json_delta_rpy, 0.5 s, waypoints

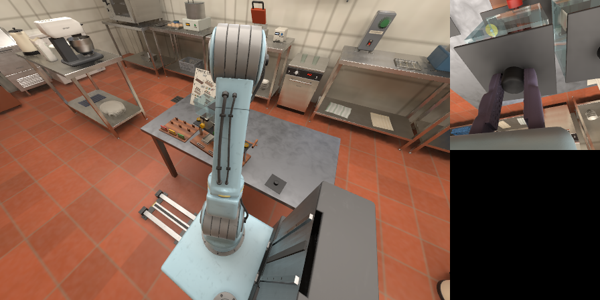R 263 -436 363, -1 0 -100, 99 -14 -1, 24. Base. Camera -20 119 777, 34 -55 -76, -85 -52 0

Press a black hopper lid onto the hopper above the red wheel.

{"arm": {"position": {"x": -0.1, "y": -1.3, "z": -14.8}, "rotation": {"roll": -0.1, "pitch": 0.0, "yaw": 0.0}, "grip": 0.02}, "base": {"forward": 0.2, "left": -0.1, "turn_left": 0.0}}
